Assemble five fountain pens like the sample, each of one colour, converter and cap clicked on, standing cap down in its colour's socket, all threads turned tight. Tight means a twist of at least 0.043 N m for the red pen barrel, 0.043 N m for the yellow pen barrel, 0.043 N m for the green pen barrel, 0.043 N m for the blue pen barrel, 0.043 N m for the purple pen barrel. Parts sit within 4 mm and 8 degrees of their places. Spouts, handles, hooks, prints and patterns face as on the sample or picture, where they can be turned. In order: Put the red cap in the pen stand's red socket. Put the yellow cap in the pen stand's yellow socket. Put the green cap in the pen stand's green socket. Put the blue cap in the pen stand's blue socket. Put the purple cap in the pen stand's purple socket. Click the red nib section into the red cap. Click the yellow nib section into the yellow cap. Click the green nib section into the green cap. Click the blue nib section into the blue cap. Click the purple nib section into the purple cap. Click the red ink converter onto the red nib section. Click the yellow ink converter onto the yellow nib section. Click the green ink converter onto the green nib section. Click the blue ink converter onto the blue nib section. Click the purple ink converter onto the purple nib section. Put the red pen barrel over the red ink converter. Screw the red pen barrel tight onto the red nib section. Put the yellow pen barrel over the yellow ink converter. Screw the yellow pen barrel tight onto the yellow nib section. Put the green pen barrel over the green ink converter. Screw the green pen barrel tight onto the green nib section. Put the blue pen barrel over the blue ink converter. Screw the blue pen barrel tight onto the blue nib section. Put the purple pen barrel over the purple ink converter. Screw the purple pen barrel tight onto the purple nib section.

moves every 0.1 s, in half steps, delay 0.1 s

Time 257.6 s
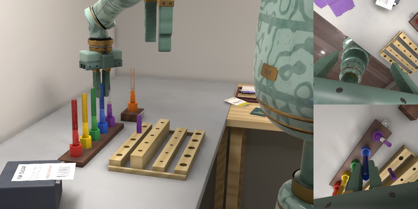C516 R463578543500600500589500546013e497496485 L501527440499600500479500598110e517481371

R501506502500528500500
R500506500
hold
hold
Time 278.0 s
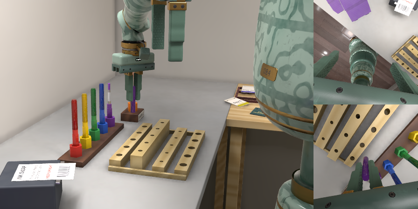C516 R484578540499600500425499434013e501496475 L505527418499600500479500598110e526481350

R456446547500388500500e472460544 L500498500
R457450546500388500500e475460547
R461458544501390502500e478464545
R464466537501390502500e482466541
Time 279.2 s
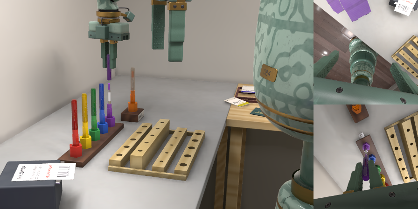C516 R467561558499600500589501455013e491480494 L505527418499600500479500598110e526481350

hold
R501506497
R501514497
R500518500
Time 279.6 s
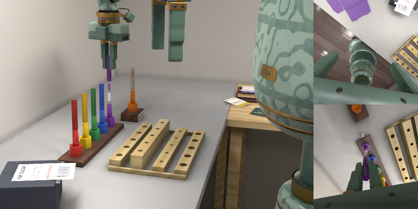C516 R467562558499600500589501455013e491481494 L505527418499600500479500598110e526481350

R501520502
R500528500
R502536499
R502540499
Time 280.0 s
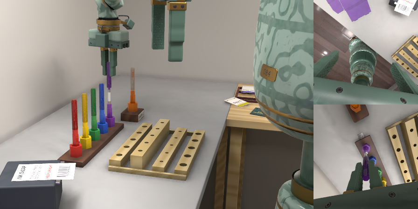C516 R467567558499600500589501455013e491484495 L505527418499600500479500598110e526481350

R501538502
R501532502
R502524499
R499514498500500500500
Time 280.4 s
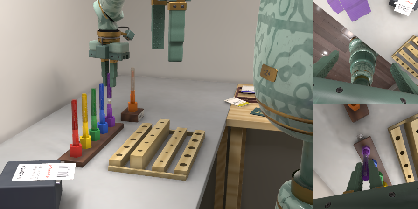C516 R467575558499600500589501455013e492490497 L505527418499600500479500598110e526481350

R500510500
R503508501
R503506501
R500502500
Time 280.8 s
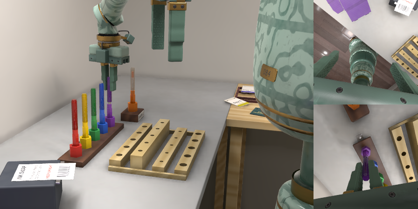C516 R467578558499600500589501455013e493492497 L505527418499600500479500598110e526481350

hold
R500500500
hold
R502500499500502500500
R502504499500514500500
R502508499500534500500
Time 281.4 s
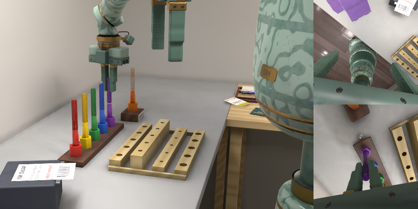C516 R467578558499600500589501454013e493493497 L505527418499600500479500598110e526481350

R502508499500566500500
R502508499500594500500
R502508499500608500500
R502508499500610500500e505510497
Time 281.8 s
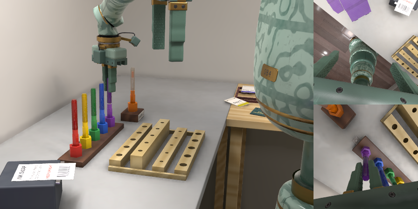C516 R467578558500600500552501415013e494495497 L505527418499600500479500598110e526481350

R503508498500610500500e503508498
R503508498500610500500
R502508499500610500500
R502508499500610500500
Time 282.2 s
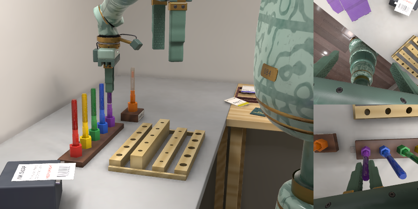C516 R467578558499600500474500403013e494496496 L505527418499600500479500598110e526481350

R502508499500610500500
R502508499500612500500
R500508500500612500500
R500508500500610500500e503508501
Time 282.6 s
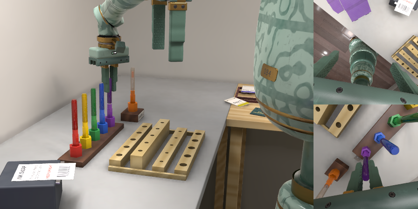C516 R467578557499600500412499452013e495499495 L505527418499600500479500598110e526481350

R500508500500610500500e502506499
R500508500500610500500e503508501
R500508500500610500500
R500508500500610500500
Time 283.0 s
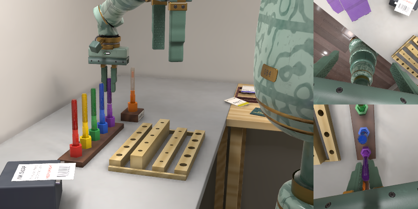C516 R467578557499600500405499531013e496499495 L505527418499600500479500598110e526481350

R500508500500610500500
R498508501499612498500
R499508503499612498500
R501506502500610500500
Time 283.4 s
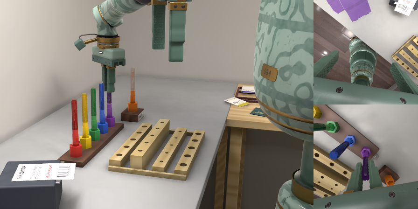C516 R466578558500600500457499590013e496501496 L505527418499600500479500598110e526481350

R501506502501610502500
R501506502500610500500e503504501
R501506502500610500500
R501506502500610500500
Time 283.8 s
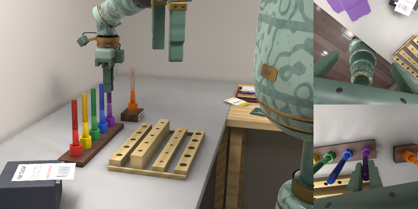C516 R466578558500600501526500597013e497502495 L505527418499600500479500598110e526481350

R503506501500610500500
R503508501500608500500
R503506501500596500500
R503506501500576500500e500502500
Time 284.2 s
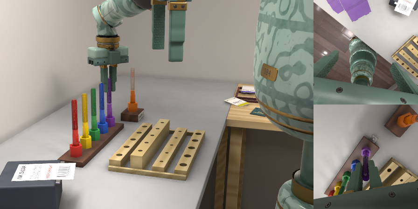C516 R466578558500600500591500541013e498504496 L505527418499600500479500598110e526481350

R503506501500544500500
hold
hold
hold
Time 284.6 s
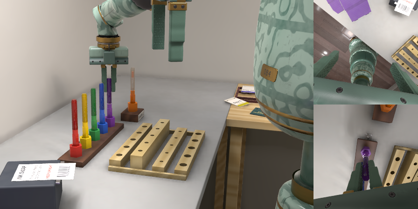C516 R467578558499600500599501515013e497504496 L505527418499600500479500598110e526481350

R500506500500502500510
R500506500500502500509
hold
R503500501
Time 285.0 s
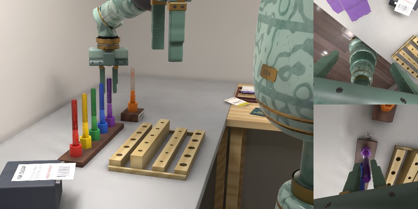C516 R466579558500600500599500514022e497504496 L505527418500600500479500598110e526481350

R502496499500490500500
R502492499500476500500
R500492500500450500500
R500496500500418500500
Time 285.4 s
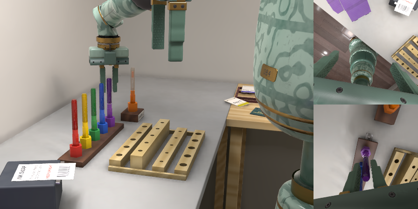C516 R466578558499600500594500533022e497503495 L505527418499600500479500598110e526481350

R500498500500398500500
R502498499500392500500
R502498499500392500500e496490500
R500500500500390500500
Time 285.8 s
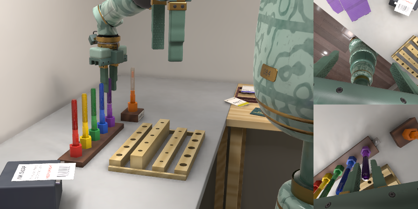C516 R467578558499600500544500590022e497502495 L505527418499600500479500598110e526481350

R500500500502390499500
R502500499502390499500
R501498497499390498500
R502498499499392498500e495488503
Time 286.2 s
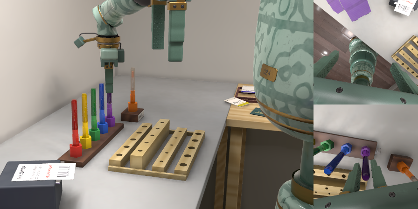C516 R466578558500600501465499594022e496501495 L505527418499600500479500598110e526481350

R503498501500392500500
R502500499500390500500
R501500497500390500500
R500498500500390500500
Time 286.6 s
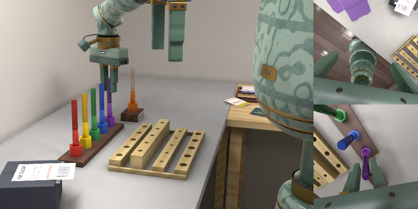C516 R467578558500600501413499548022e496500495 L505527418499600500479500598110e526481350

R501498502500390500500e495488503
R502500499499390498500
R502500499499392498500
R502498499500392500500
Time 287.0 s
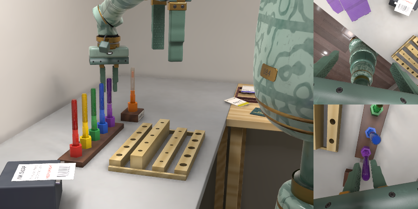C516 R467578558500600500408500461022e495498496 L505527418499600500479500598110e526481350

R503498501500390500500
R503500501500390500500
R501500502500390500500e494486506
R500500500500392500500
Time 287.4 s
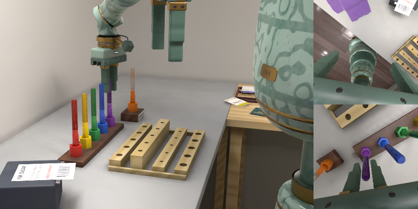C516 R467578558500600501466501406022e494496496 L505527418499600500479500598110e526481350

R500498500500392500500
R503498501500390500500
R501498502499390498500
R500500500499390498500
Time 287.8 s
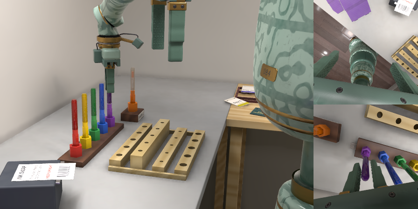C516 R467578558499600501535501406022e493494496 L505527418499600500479500598110e526481350

R500500500500400500500
R500500500500414500500
R500498500500440500500
R500498500500472500500
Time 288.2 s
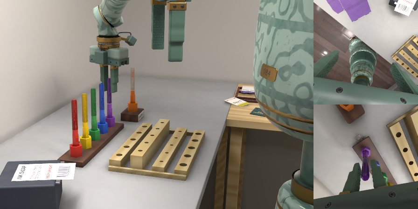C516 R467578558500600501587501450022e493492497 L505527418499600500479500598110e526481350

hold
hold
R502500499500502500488
hold
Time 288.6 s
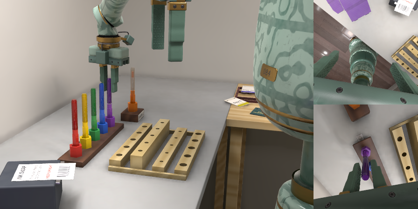C516 R467578558500600501590501455017e493492497 L505527418499600500479500598110e526481350

hold
R500500500500500500496
R500498500500502500500
R501498502500514500500
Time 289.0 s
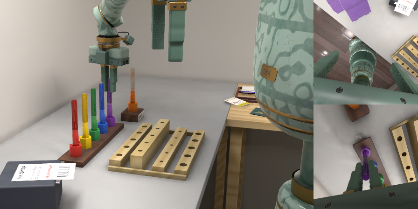C516 R467578558500600501589501455013e493492497 L505527418499600500479500598110e526481350

R501500502500534500500
R502500499500566500500e499502503
R502500499500594500500
R502502499500606500500
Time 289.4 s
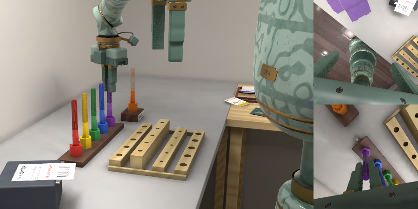C516 R467578558500600501560501420013e493493497 L505527418499600500479500598110e526481350

R502502499501608502500
R502502499501610502500
R502504499500610500500
R500504500500610500500
